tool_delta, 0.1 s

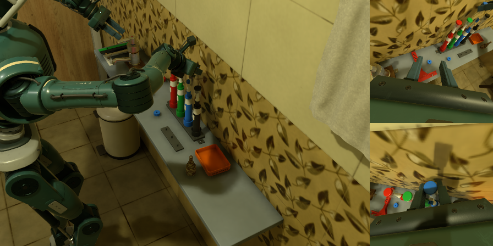R 40 737 1097, 50 65 58, 75 1 -66, 26. L -259 718 1328, 76 64 -10, -13 0 -99, 40. Camera 1003, 0 67 74, 100 0 0

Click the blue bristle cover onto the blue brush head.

R497498498500500500475 L500500500
